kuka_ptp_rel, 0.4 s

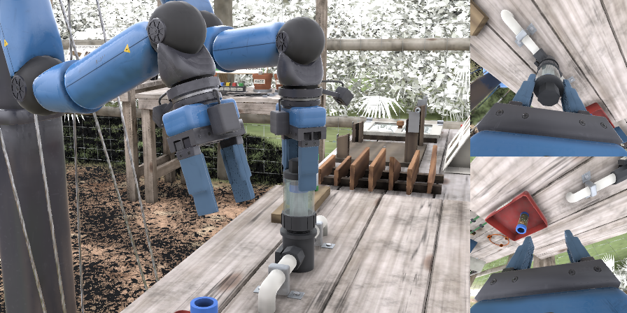R joints 12 11 101 0 -92 0, 561 -316 187, 34 -7 -94, 21 98 0, 62. L joints -30 35 60 0 -95 -104, 564 -67 154, 0 0 -100, 72 -70 0, 51. Torso joints 845. Base. Camera 913 -959 402, -45 87 -21, 89 46 -1

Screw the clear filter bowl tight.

L: PTP_REL {A1 0.04, A2 0.23, A3 -0.47, A4 0.08, A5 0.09, A6 -47.40}
L: GRIP(37.1)
